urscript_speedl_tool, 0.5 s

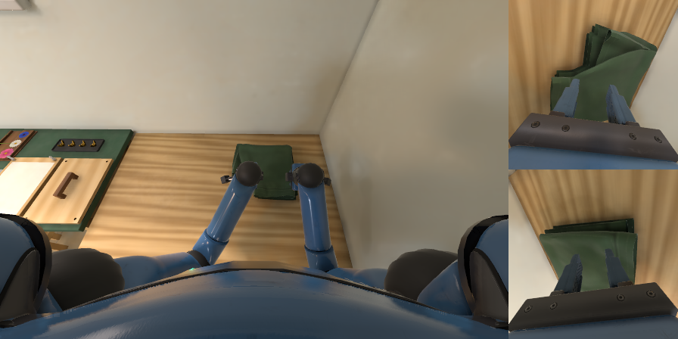R 162 644 369, 0 88 47, -1 47 -88, 40. L -13 643 374, 1 88 47, 2 -47 88, 47. Base. Head 0 57. Camera 1607, 0 84 54, 100 0 0

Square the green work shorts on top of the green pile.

speedl(in_tool([0.013, 0.091, -0.015, 0.51, -0.01, -0.02]), a=5) # right
rq_move(119) # right
speedl(in_tool([-0.028, -0.085, -0.010, -0.51, -0.03, 0.04]), a=5) # left
rq_move(118) # left
set_base([0.000, 0.000, 0.000])
set_head([0.00, 0.00])
